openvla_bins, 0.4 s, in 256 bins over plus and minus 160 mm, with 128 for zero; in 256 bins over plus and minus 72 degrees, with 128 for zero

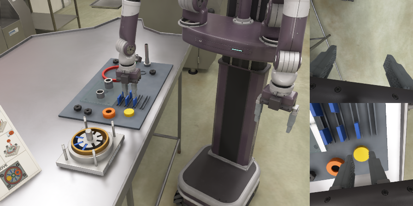R -108 -38 1342, 3 83 56, 96 13 -26, 30. L 389 64 1012, 3 83 56, 80 31 -51, 94. Base. Camera 1630, -3 -83 -56

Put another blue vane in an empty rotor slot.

128 127 129 128 128 128 81 128 127 129 128 128 128 255 92 114 128
